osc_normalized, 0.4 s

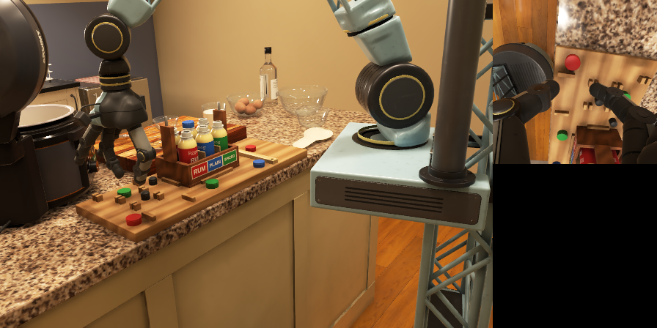R 554 292 145, 1 -1 -100, 98 -19 2, 41, tips 0 -34 176, 30 125 156, 0 31 178, -30 125 157. Camera -44 982 470, 40 -85 -34, -91 -41 -5

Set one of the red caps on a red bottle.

[-0.003, 0.039, -0.296, 0.005, 0.002, 0.056, 0.47, 0.000, 0.000, 0.000, 0.000, 0.000, 0.000, 0.000, 0.000, 0.000, 0.000, 0.000, 0.000]
